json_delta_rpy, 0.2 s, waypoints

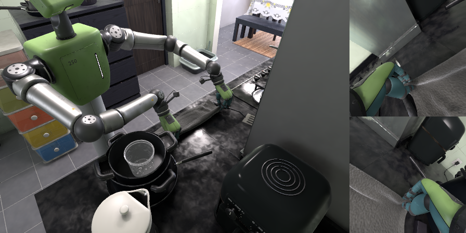R 516 102 899, 0 0 -100, 96 -27 0, 0, tips 15 35 125, 22 49 125, 5 50 126, -12 47 122, -28 49 109. L 606 429 900, 0 -1 -100, -97 25 0, 1, tips 16 -36 125, 24 -52 126, 4 -51 125, -13 -47 122, -28 -49 110. Camera 917 -414 1659, -44 58 -69, 81 59 -3

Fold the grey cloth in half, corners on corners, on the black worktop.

{"right": {"position": {"x": 18.1, "y": -4.0, "z": -2.4}, "rotation": {"roll": -0.1, "pitch": 0.1, "yaw": -2.0}, "thumb": {"thumb_x": 4.2, "thumb_y": 33.6, "thumb_z": -15.4}, "index": {"index_x": -3.7, "index_y": -18.8, "index_z": -8.9}, "middle": {"middle_x": -0.3, "middle_y": -9.7, "middle_z": -5.3}, "ring": {"ring_x": 0.0, "ring_y": 0.3, "ring_z": 0.0}, "little": {"little_x": -0.1, "little_y": 0.8, "little_z": 0.1}}, "left": {"position": {"x": 29.5, "y": -6.8, "z": -3.0}, "rotation": {"roll": -0.1, "pitch": -0.5, "yaw": -2.0}, "grip": 0.00, "thumb": {"thumb_x": 2.9, "thumb_y": -32.8, "thumb_z": -15.5}, "index": {"index_x": -4.4, "index_y": 18.2, "index_z": -8.7}, "middle": {"middle_x": 0.5, "middle_y": 8.4, "middle_z": -4.4}, "ring": {"ring_x": 0.0, "ring_y": -0.2, "ring_z": -0.1}, "little": {"little_x": 0.1, "little_y": 0.0, "little_z": 0.0}}}
